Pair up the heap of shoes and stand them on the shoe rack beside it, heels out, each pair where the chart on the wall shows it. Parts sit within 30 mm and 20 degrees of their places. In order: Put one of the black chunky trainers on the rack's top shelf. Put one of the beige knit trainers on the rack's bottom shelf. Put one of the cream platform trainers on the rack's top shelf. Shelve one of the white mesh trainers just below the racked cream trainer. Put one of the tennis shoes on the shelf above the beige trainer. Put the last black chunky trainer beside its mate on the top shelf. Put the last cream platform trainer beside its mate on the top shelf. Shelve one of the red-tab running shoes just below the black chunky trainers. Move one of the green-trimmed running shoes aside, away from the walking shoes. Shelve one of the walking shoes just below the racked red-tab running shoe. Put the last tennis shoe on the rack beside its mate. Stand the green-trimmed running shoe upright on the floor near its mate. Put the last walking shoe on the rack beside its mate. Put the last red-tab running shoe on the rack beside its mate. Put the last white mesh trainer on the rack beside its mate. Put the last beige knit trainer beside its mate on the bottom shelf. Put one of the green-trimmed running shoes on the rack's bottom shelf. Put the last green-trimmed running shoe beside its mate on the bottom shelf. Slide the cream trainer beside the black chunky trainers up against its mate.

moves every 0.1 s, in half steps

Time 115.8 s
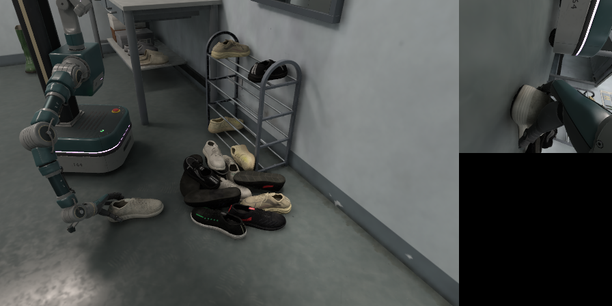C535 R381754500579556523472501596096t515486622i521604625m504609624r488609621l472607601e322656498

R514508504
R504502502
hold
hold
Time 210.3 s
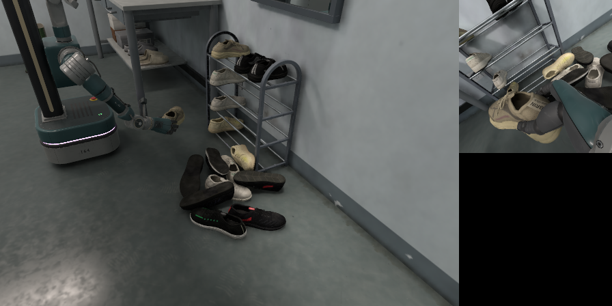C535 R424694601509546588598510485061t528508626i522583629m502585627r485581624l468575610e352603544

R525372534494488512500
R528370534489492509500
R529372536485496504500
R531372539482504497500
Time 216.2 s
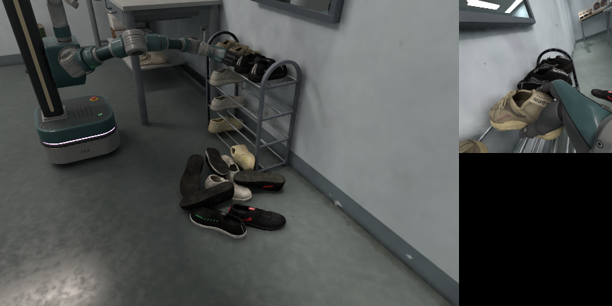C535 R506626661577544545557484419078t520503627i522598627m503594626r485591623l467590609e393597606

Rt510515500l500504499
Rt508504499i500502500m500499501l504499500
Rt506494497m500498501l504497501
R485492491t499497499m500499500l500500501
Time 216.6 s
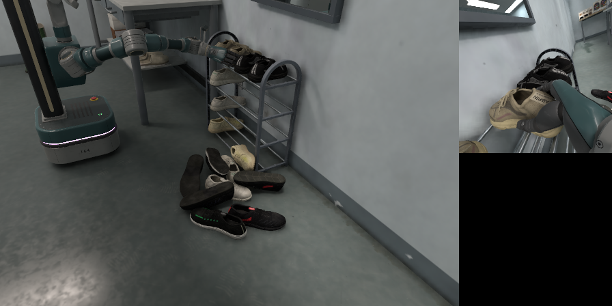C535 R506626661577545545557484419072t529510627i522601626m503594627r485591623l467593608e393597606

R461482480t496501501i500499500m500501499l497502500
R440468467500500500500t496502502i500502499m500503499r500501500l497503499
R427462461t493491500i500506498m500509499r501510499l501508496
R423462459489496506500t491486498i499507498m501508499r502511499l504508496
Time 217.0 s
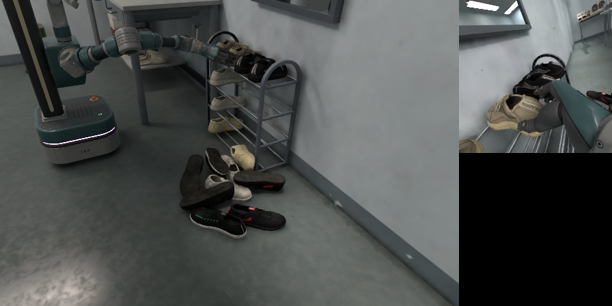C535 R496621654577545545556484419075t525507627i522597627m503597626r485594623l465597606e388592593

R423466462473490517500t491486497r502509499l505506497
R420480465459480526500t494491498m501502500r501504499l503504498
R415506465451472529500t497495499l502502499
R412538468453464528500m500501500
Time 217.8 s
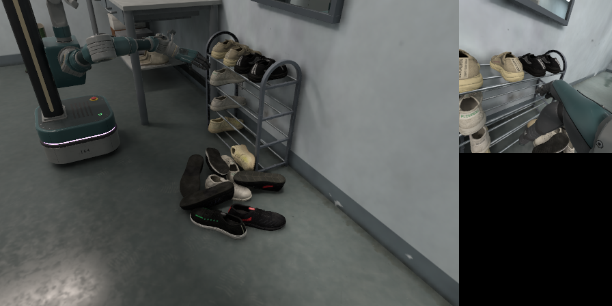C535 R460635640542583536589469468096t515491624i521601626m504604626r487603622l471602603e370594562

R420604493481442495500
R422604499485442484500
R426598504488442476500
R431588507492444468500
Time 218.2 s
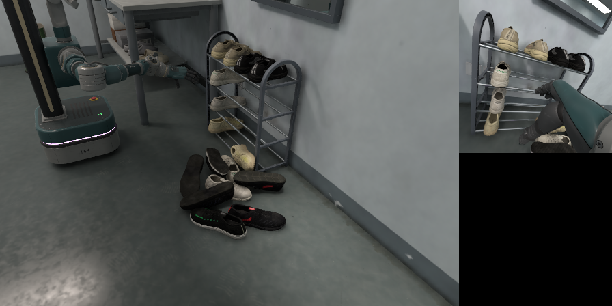C535 R445654639534585540592460505096t515491624i521601626m504604626r487603622l472602603e361620545

R438574509496448460500e423674465
R454554504499464467500
R477524498499484483500
R496504498501496494500
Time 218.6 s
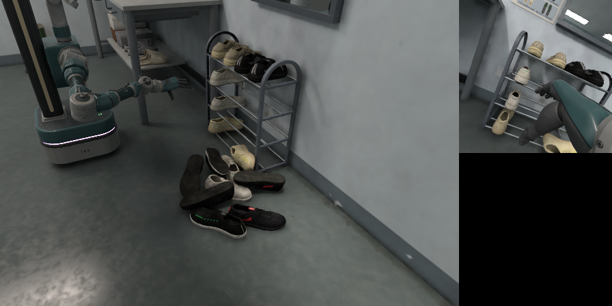C535 R434668640540577550574441533096t515491624i521601626m504604626r487603622l472602603e349645541

hold
R500500500
B500498499
B502494498
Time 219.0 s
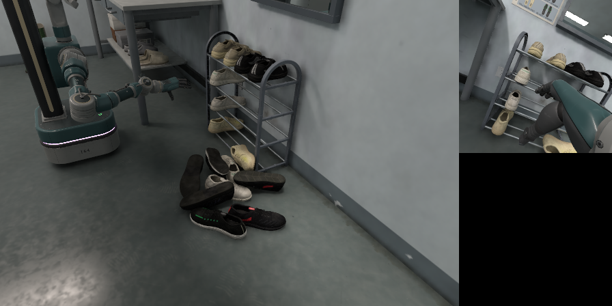C535 R434668640540577550573440534096t515491624i521601626m504604626r487603622l472602603e349646540

B504487496
B507480494
B509473491
B510467489
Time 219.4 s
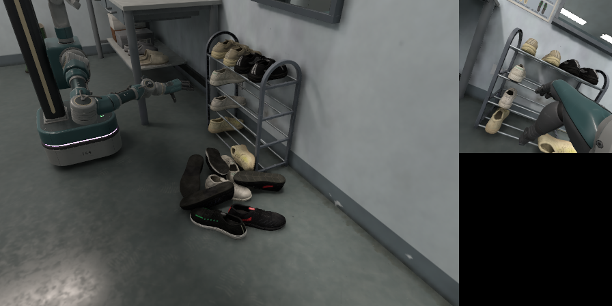C535 R440668632541577549573440532096t515491624i521601626m504604626r487603622l472602603e353646534

B512461488
B513456486
B515451484
B516447483
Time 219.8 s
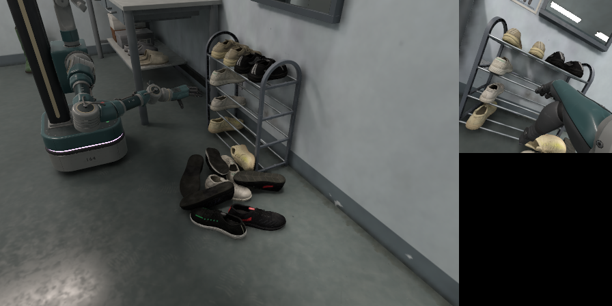C535 R453668612543577548575440529096t515491624i521601626m504604626r487603622l472602603e361646518

B518443482
B518441481
B519439480
B519437480
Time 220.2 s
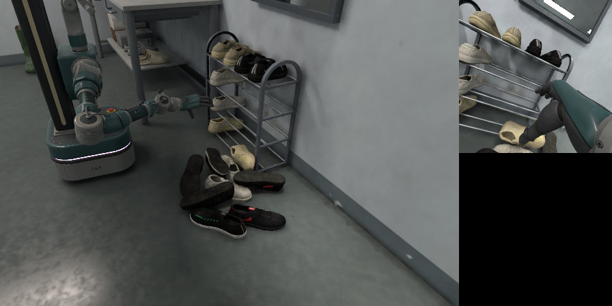C535 R469668585545577545576440525096t515491624i521601626m504604626r487603622l472602603e372646495

B519436480
B519437480
B519438480
B518440480
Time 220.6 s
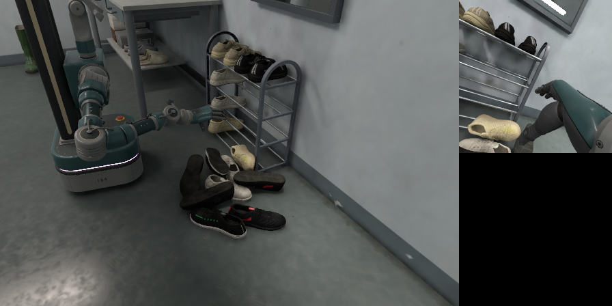C535 R485668554548577542578440520096t515491624i521601626m504604626r487603622l472602603e383646470

B517442481
B516445482
B516449484
B515454485
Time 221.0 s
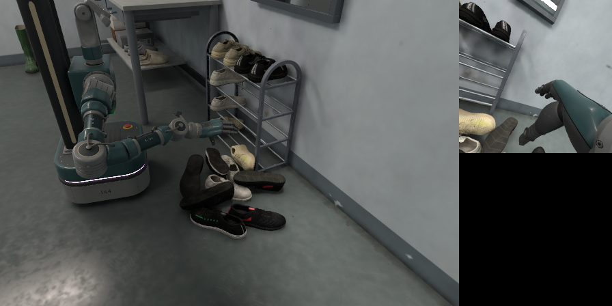C535 R497668526550577540579440516096t515491624i521601626m504604626r487603622l472602603e391646448

B513460487
B511465488
B509471490
B507477493
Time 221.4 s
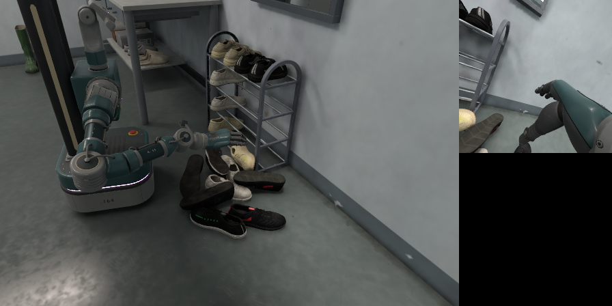C535 R503668509551577538579440514096t515491624i521601626m504604626r487603622l472602603e395646433

B505484495
B503491497
hold
hold
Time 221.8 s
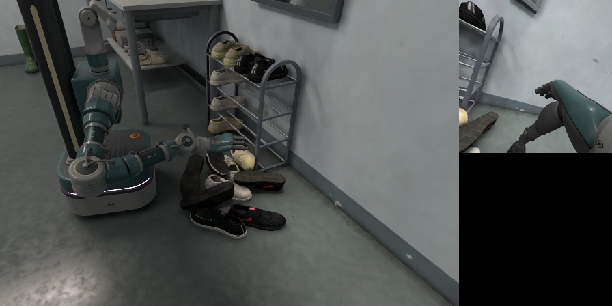C535 R506668501552577537579440513096t515491624i521601626m504604626r487603622l472602603e397646428

hold
hold
hold
R514538504497494490500
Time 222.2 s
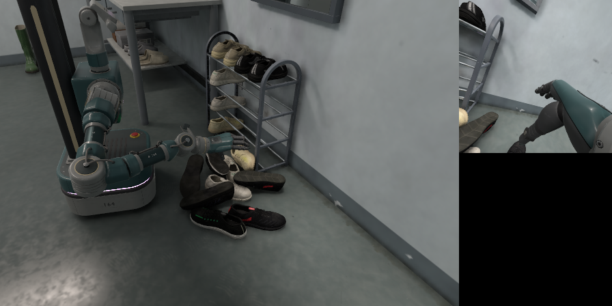C535 R506668501552577537579440513096t515491624i521601626m504604626r487603622l472602603e397646428

R528576509492486481500
R535602518485472479500
R535604521478462482500
R532598520474460487500
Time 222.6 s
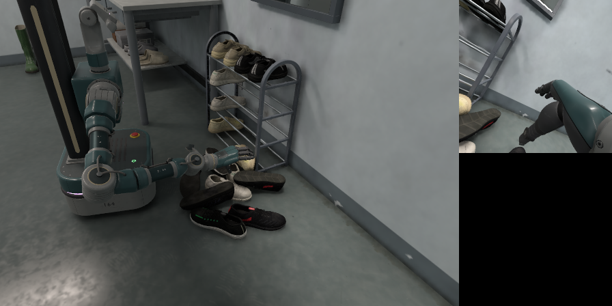C535 R513686503555574539567433532096t515491624i521601626m504604625r487603622l472602603e402656433

R527584514474462493500e567486516
R524576511472460494500e565488520
R522580511465456498500e568496527
R520582509458454498500
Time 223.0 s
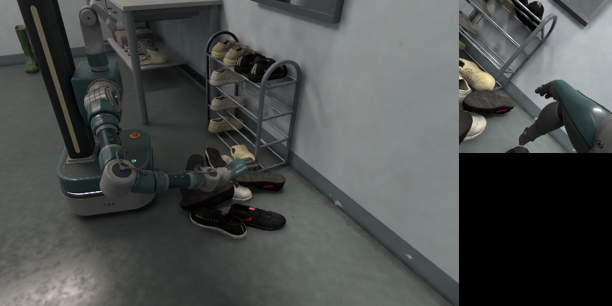C535 R518704505547580538550440563096t515491624i521601626m504604625r487603622l472602603e417654437

R518578506454456501500
R517572505452460501500
R514568504450462502500
R514564501447466502500
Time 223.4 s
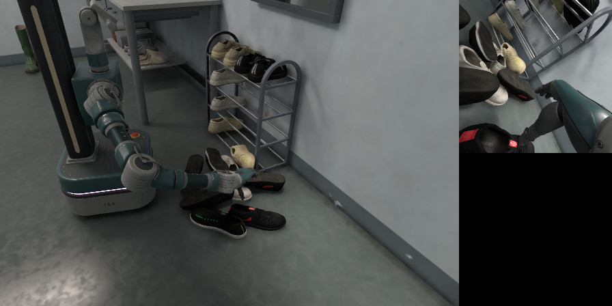C535 R521719505539589524531463588096t515491624i521601626m504604625r487603622l472602603e431654445

R512558498446470503500
R510548497450476502500
R505526496469486500500
hold
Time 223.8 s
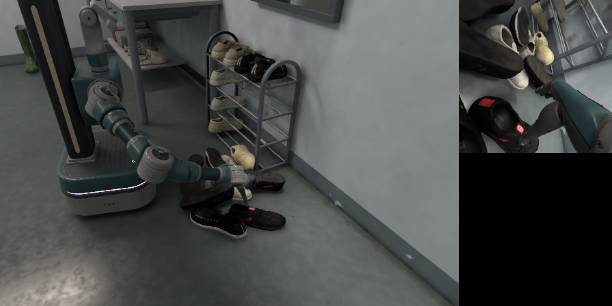C535 R524732504534594497512499599096t515491624i521601626m504604625r487603622l472602603e440652452

hold
hold
hold
R502502499
R507524484498506501500
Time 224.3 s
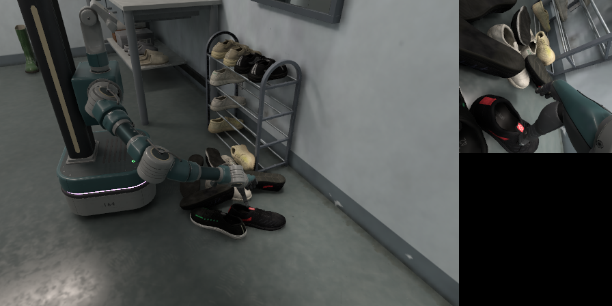C535 R524732503534594496512500599096t515491624i521601626m504604625r487603622l472602603e440652452

R513546469498510501500
R514552466498508501500
R513546474500506500500
R510536484500504500500
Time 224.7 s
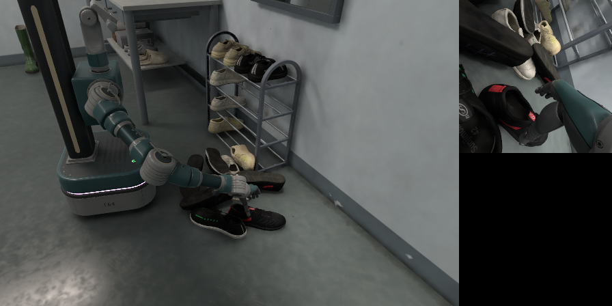C535 R526741498533594494517501599096t515491624i521601626m504604625r487603622l472602603e441657456

R508528488
R508524491
R509522495
R509522495
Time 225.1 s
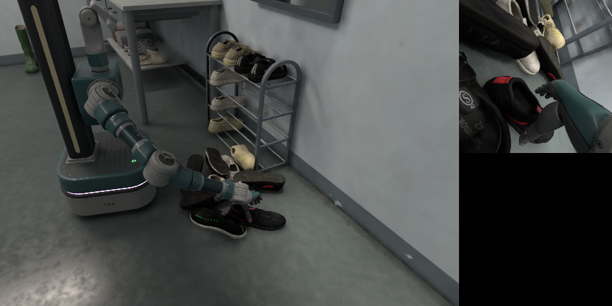C535 R528748495533594494518500598096t515491624i521601626m504604625r487603622l472602603e442662460

R507522497
R506522495
R506522498
R504512499
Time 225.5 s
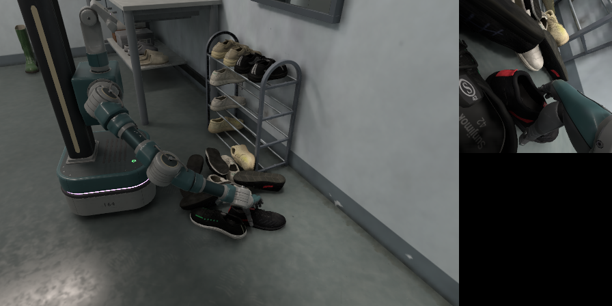C535 R530753494533594494518500598096t515491624i521601626m504604625r487603622l472602603e444666465

R500504500
R500498500
hold
Rt501506501i501505498m500492500r500493500l501495503
Rt502513501i501498500m500481500r500483502l499490504
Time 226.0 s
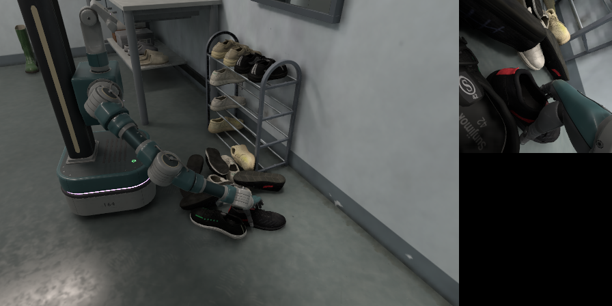C535 R530753494533594494518500598094t516492624i521602626m504601626r487601622l472601604e444666466

Rt503521503i501484504r499481502l496484506
Rt502519501i500486503m500485501r500482500l497485505
Rt503521498m500486500r500482498l500487503
Rt503526497i500498500m500486499r501482498
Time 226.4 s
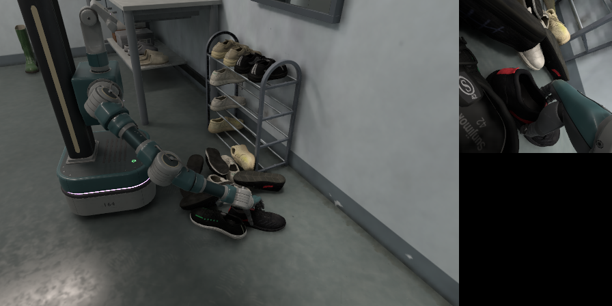C535 R531753494533594493518501598066t520505626i522587629m503585627r486583623l470580611e444666466

Rt502527497i501500500m500484498r501482497l501496500
Rt499527498i501501500m501483497r502482497l501496500
Rt497527498m501484497l501496499
Rr502484497
Rt496528498r502485497l501496499
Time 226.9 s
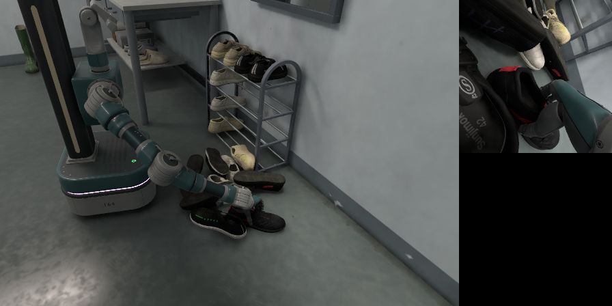C535 R531753494533594493518501598066t522504626i522588629m503583627r486581623l472573610e444666466

hold
hold
R500472500
R500444500
R503422497
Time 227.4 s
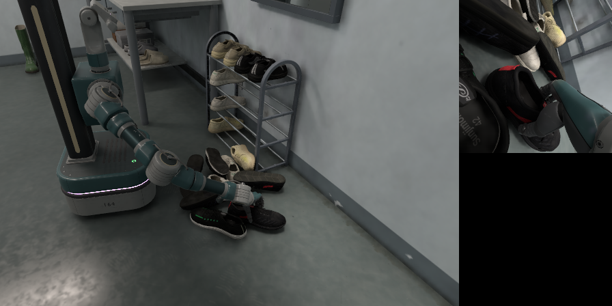C535 R530746494533594493518501598066t524504626i522588629m502583627r486580623l472572610e444663462

R500418500
R502410499
R502410499
R502438499
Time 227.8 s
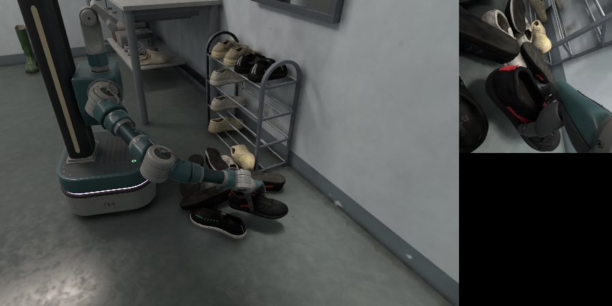C535 R530729494533594493518500598066t524504626i522588629m502582627r486579623l472572610e442652454

hold
hold
hold
hold
R498496501
